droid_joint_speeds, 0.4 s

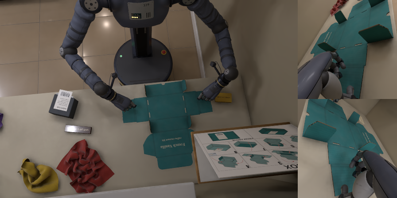R joints 27 38 -37 103 62 -61 -23, 507 -126 20, 5 8 -100, 51 85 10, 28, tips 16 17 107, 16 77 108, 6 44 75, -10 40 66, -21 39 59. L joints 10 42 -1 95 74 -76 -50, 493 329 18, 4 -6 -100, -58 81 -8, 29, tips 16 -16 107, 17 -77 108, 6 -43 74, -10 -40 66, -21 -39 60. Torso joints 709. Base. Camera 801 -30 1279, -24 2 -97, 10 100 0

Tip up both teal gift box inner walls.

[0.01, 0.06, 0.03, -0.10, 0.09, -0.01, -0.10, 0.70, 0.000, 0.000, 0.000, 0.000, 0.000, 0.000, 0.000, 0.000, 0.000, 0.000, 0.000, 0.000, 0.000, 0.000, 0.000, 0.06, 0.01, 0.06, -0.21, 0.06, -0.05, -0.20, 0.70, 0.000, 0.000, 0.000, 0.000, 0.000, 0.000, 0.000, 0.000, 0.000, 0.000, 0.000, 0.000, 0.000, 0.000, 0.000, -0.002, 0.000, 0.000, 0.000]
